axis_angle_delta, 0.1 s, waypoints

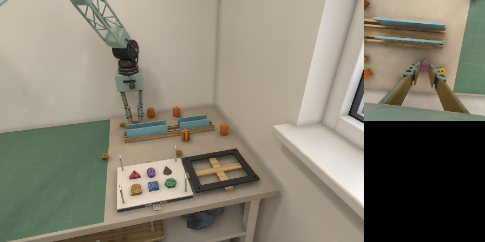R 896 297 837, 0 0 -100, -77 64 0, 30. Base. Camera 263 -578 1404, 65 58 -48, 66 -75 -3

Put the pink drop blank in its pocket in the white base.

position: -0.7 -1.4 4.6; rotation: 0.02 0.00 1.00 7.2; gripper: 0.0
base: 0.0 0.0 0.0
